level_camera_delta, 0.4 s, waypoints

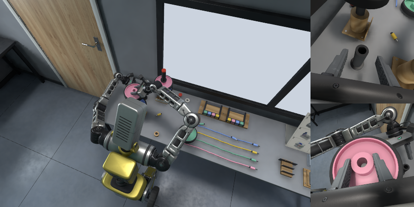R -167 1034 747, -72 62 32, 41 0 91, 43. L -157 1260 926, 77 61 -16, -20 0 -98, 58. Base. Camera 1386, -2 85 53, 100 2 0

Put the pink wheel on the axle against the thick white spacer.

R501574500500500500490 L500500500500500500500
